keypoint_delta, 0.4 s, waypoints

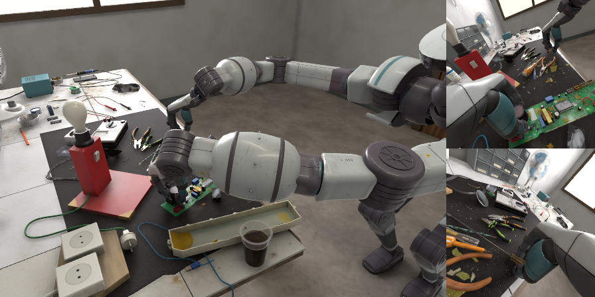R -181 581 1062, -5 100 2, -89 -5 46, 16, tips 22 38 154, 31 75 154, 5 73 155. L -151 572 682, 14 98 15, 76 -1 -64, 29, tips 19 -31 153, 29 -81 154, 5 -81 155. Camera 603, -1 53 85, 100 2 0

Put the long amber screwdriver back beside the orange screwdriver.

R500500501520501489481498509t500489499i499513500m500514499 L500500500518500485482500515t503513500i500486500m500487500
